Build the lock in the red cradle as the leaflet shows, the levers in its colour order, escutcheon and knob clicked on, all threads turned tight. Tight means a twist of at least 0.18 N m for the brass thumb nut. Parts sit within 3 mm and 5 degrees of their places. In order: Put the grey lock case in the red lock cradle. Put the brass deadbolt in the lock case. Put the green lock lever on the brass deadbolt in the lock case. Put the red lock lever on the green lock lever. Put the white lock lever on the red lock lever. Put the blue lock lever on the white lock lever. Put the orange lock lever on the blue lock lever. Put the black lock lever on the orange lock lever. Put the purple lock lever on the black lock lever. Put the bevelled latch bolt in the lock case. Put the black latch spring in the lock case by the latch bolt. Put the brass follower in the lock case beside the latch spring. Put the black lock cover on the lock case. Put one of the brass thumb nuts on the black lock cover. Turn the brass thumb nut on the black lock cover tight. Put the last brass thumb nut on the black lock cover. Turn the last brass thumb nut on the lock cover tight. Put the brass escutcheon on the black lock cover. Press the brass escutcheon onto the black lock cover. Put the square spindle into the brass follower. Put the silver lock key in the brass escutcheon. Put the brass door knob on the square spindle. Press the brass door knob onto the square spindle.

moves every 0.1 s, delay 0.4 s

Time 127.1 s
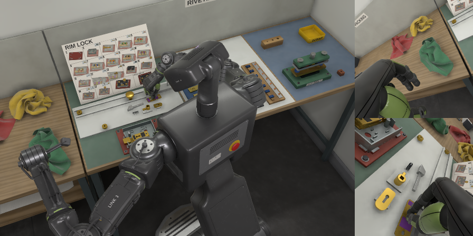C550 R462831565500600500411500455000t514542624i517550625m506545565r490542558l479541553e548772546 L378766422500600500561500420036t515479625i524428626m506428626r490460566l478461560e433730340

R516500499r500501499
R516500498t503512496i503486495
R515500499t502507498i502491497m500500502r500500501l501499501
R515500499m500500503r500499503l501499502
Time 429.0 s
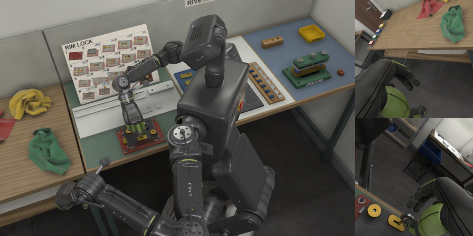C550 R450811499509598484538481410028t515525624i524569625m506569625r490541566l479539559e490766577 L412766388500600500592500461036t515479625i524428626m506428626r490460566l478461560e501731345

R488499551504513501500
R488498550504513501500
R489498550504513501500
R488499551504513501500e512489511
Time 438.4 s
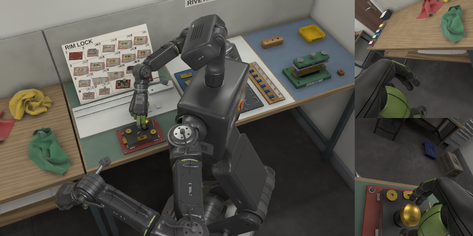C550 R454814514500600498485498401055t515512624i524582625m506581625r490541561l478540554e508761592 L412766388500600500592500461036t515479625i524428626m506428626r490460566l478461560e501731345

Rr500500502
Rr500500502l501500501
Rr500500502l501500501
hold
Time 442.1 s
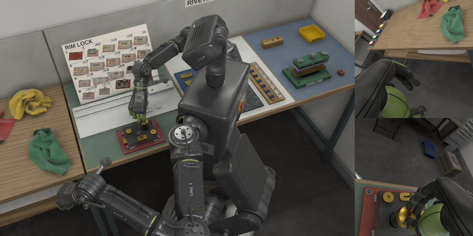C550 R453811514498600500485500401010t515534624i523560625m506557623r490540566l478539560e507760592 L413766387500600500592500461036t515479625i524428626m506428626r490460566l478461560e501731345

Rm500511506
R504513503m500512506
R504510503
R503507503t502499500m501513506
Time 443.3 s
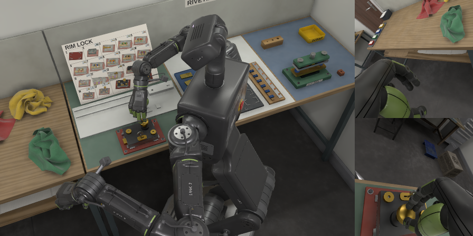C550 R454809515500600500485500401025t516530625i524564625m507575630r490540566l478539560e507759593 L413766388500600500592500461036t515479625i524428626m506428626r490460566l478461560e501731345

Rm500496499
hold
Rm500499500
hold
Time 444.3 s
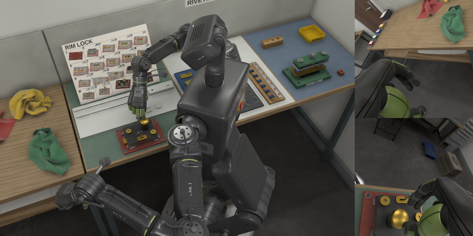C550 R454804514500600500485500401028t515525625i524568625m507569626r490540566l478539560e507757593 L412766388500600500592500461036t515479625i524428626m506428626r490460566l478461560e501731345

R501508501t502522492i498488496m499489495r500500498l501500498
R501507501t501510497i499495499m499495498r500500499l501500499
R501505500t502519493i499491497m499490496r500500497l500500498
R501504500t503523488i498488495m499489495r500500497l500500497
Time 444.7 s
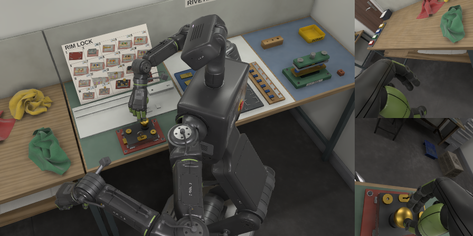C550 R454808514500600500485500401015t515532625i524562626m507562626r490540566l478539560e507758593 L413766388500600500592500461036t515479625i524428626m506428626r490460566l478461560e501731345

R501503501t499489504i501504502m501506503r500500502l500500501
R501505501i501505502r500500502
R501507502t499486504m501508503l500500502
R501509502t499490503i501506502r500500501l500500501
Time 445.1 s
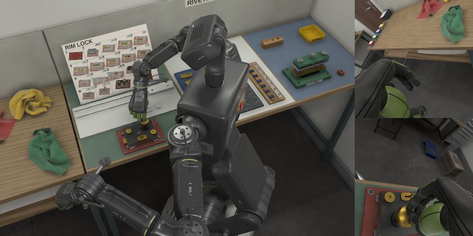C550 R454811514500600500485500401000t516546620i523555623m505553622r490540564l479539558e507759592 L413766388500600500592500461036t515479625i524428626m506428626r490460566l478461560e501731345

R501511503t499489503m500504501
R502513503t499487504i502508503m501504502
R502515503t499486504
R502517503t499484504i502509503
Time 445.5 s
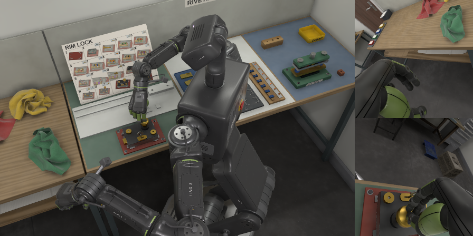C550 R454811514499600500485499401000t516542622i523555624m506557624r490540565l478539559e507760592 L413766387500600500592500461036t515479625i524428626m506428626r490460566l478461560e501731345

R502519504t498482504i502510503m500504502
Rt498480505i502511503
Rt498478505i502512503
Rt498477505i502513503
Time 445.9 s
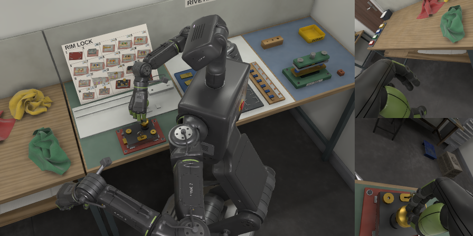C550 R454811514499600499485499401000t516542622i523555624m507559624r490540566l478539559e507760592 L413766387500600500592500461036t515479625i524428626m506428626r490460566l478461560e501731345

Rt497475505i501509502
Rt496477504i499497499m500499500
Rt495478504i499493499m500498499
R502519504t495479504i499494499
R502516505
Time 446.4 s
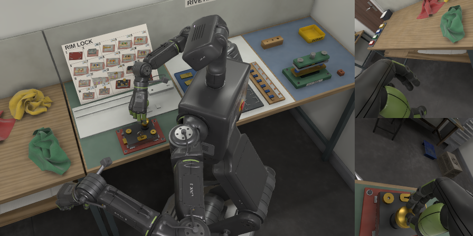C550 R454811514499600500485499401012t518537623i525567627m506562626r490540566l478539559e507760592 L413766387500600500592500461036t515479625i524428626m506428626r490460566l478461560e501731345

R502513506t495482503
R502510506
R501507506
R501503506
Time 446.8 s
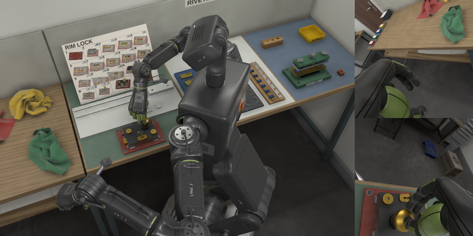C550 R454811513499600501485501401013t516533625i524561626m506560625r490540566l478539559e506760592 L413766387500600500592500461036t515479625i524428626m506428626r490460566l478461560e501731345

R501499505t497481500i500505500m500505500
R501491502t501500498i500509500m500510501
R501485500t503507498m500510500
R501483499t503510498m500505500
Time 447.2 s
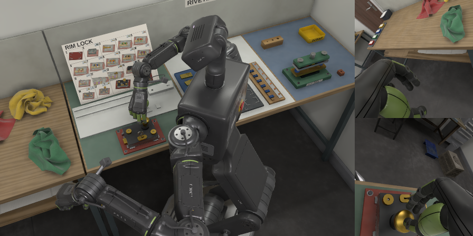C550 R454811513500600501485501401016t514529626i524560626m506560625r490540566l478539559e507759592 L413766387500600500592500461036t515479625i524428626m506428626r490460566l478461560e501731345

R501484499
R501490500
hold
hold
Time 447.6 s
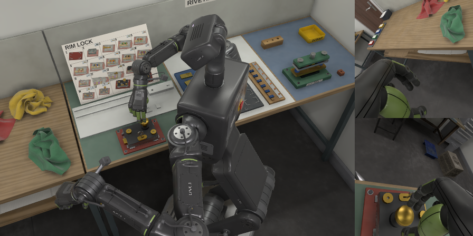C550 R454807515500600500485500401035t514519625i524568626m506570626r490540566l478539559e507758593 L412766388500600500592500461036t515479625i524428626m506428626r490460566l478461560e501731345

R502499501
R502500501t500505500i500494500m500495500
R501503501
R501507501t500505500i500494500m500495500
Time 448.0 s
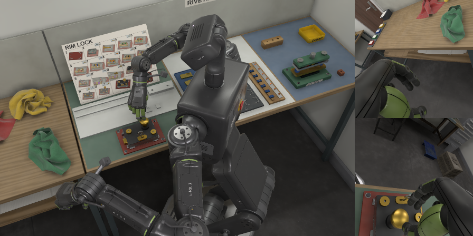C550 R454804514500600500485500401031t515524624i524569626m506570625r490540566l478539559e507757593 L412766388500600500592500461036t515479625i524428626m506428626r490460566l478461560e501731345

R501509500t500505500i500495500m500495500
R501509500t500504500m500495500
R501509501t500504500
R501508501t501505499i499496499m500497499
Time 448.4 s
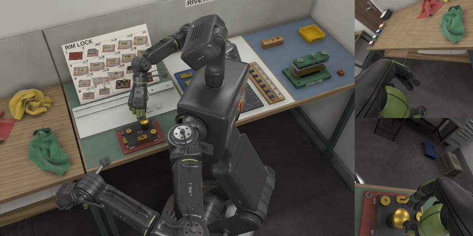C550 R454805515500600500485500401022t515528624i524564626m506566625r490540566l478539559e507757593 L413766388500600500592500461036t515479625i524428626m506428626r490460566l478461560e501731345

R501506501t501515495i499492497m499493497r500501498l501500498
R501505501t500501500i500500499m500499500r500501500l501500500
R501505500i501503501m500501501r500500501
R501504500l500500501e499499500
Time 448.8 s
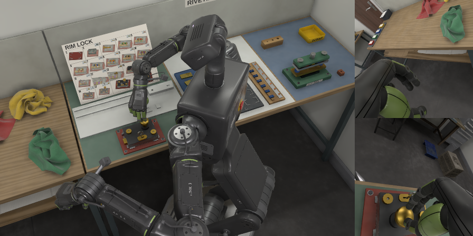C550 R454809515500600500485500401012t515533624i524560626m506560625r490540566l478539559e507759592 L413766388500600500592500461036t515479625i524428626m506428626r490460566l478461560e501731345

R501506501i501505502m500503501
R501508501i501506502m500504501
R502510502i501507502
R502512502i501508503m500505502
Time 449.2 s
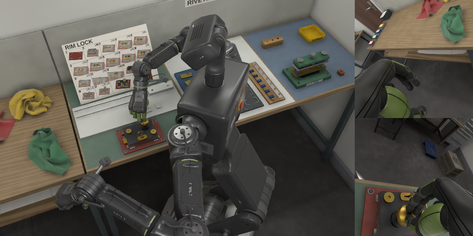C550 R454811514500600500485500401006t515536624i523556624m506557624r490540566l479539559e508760592 L413766388500600500592500461036t515479625i524428626m506428626r490460566l478461560e501731345

R501514503i501510503
R501515503i502511504m501505503
R501517504i502512504m501506503
R501519504t500499500i502513504
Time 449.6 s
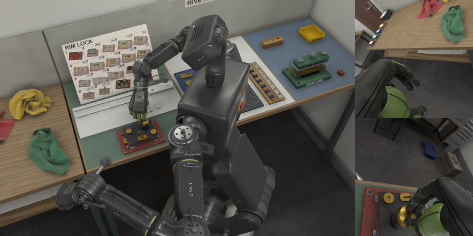C550 R454811514499600499485499401007t515534624i523555623m506558624r490540566l479539559e507760592 L413766387500600500592500461036t515479625i524428626m506428626r490460566l478461560e501731345

R502520504i502514504m501506503
Ri502514504
Ri502515505m501507504
Ri502516505
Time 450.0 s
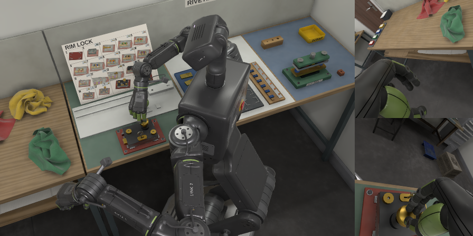C550 R454811514499600499485498401007t515535624i523555624m506558624r490540566l479539559e507760592 L413766387500600500592500461036t515479625i524428626m506428626r490460566l478461560e501731345

Rt499498501i502517505
Ri502518504
R502520504t500500501i502519504m500507504
R502517504t500501500m500508504
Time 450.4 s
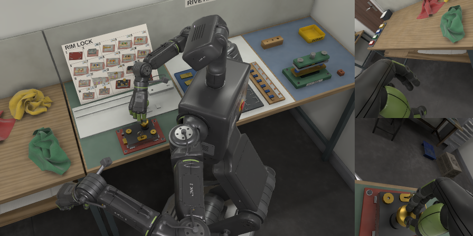C550 R454811514499600498485498401007t515535624i523556624m506559624r490540566l479539559e507760592 L413766387500600500592500461036t515479625i524428626m506428626r490460566l478461560e501731345

R502513504i503520504
R502509504i503520504
R502506503i503520504m501506504
R502502502i501504501
R502498502t500494500i498493498m501512504
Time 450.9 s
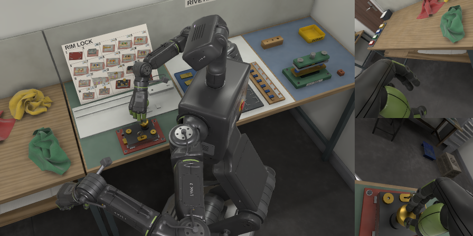C550 R454811514499600498485498401010t515533625i523557624m506560625r490540566l479539559e508760592 L413766387500600500592500461036t515479625i524428626m506428626r490460566l478461560e501731345

R502493501t500490500i498494497m500518502
R502487500m500517501
R501483500i500501499m500503498
R501484501m500494498
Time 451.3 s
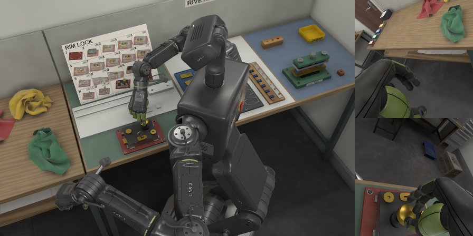C550 R454810515500600500485500401019t515534625i526574629m507561626r490540566l479539559e508759593 L413766387500600500592500461036t515479625i524428626m506428626r490460566l478461560e501731345

R501490501m500492498
hold
hold
hold
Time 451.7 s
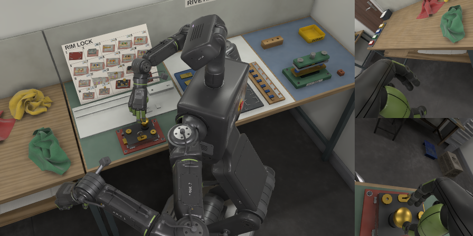C550 R454805515500600500485500401033t515525625i524570626m507576627r490540566l479539559e507757593 L412766388500600500592500461036t515479625i524428626m506428626r490460566l478461560e501731345

hold
hold
R501500500
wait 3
R502487500
R502472499
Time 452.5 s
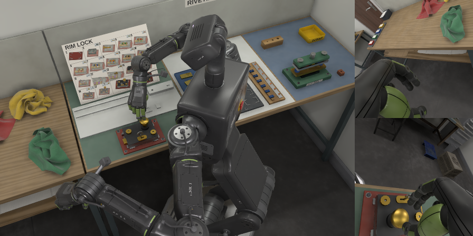C550 R454804515500600500485500401030t515524625i524570626m507570626r490540566l479539559e507757593 L413766388500600500592500461036t515479625i524428626m506428626r490460566l478461560e501731345

R503459495e492478502
R505452489t500495500i500505500m500505500
R509451480t500483500i500517500m500517500
R512456473t500481500i500519500m500519500
R512466475
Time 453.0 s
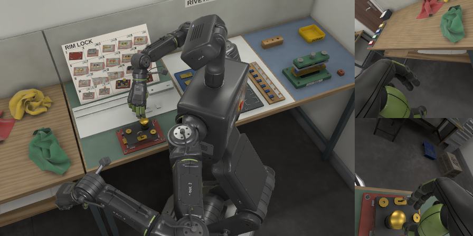C550 R454798514500600500485500401030t515524625i524570626m507569626r490540566l479539559e506754593 L412766388500600500592500461036t515479625i524428626m506428626r490460566l478461560e501731345

R509476480
R505487489500500500500
hold
hold
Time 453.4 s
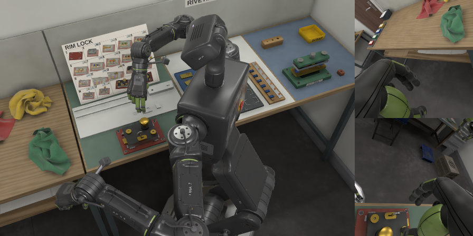C550 R458776505500600500485500401063t515509625i524586626m507586626r490540566l479539559e497742591 L412766387500600500592500461036t515479625i524428626m506428626r490460566l478461560e501731345

hold
hold
hold
hold
